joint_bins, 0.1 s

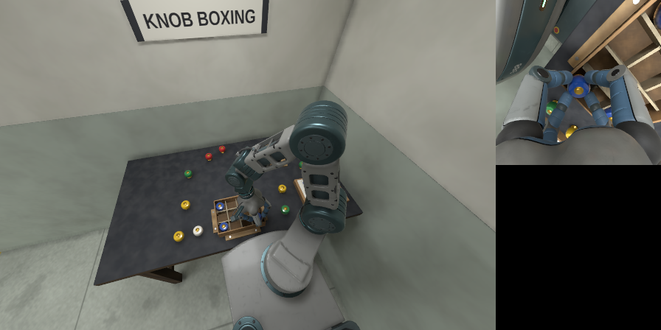R joints 57 -106 13 135 -4 50 55, 268 20 59, -23 -20 -95, 97 -9 -22, 36, tips 0 -26 158, 27 0 157, 0 29 158, -28 0 158. Torso joints 573. Base. Camera 13 140 740, 61 -19 -77, -30 -95 0

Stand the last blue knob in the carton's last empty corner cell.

128 128 128 128 128 128 128 67 128 126 128 130 128 128 128 130 128 126 128 128 128 128 128 128
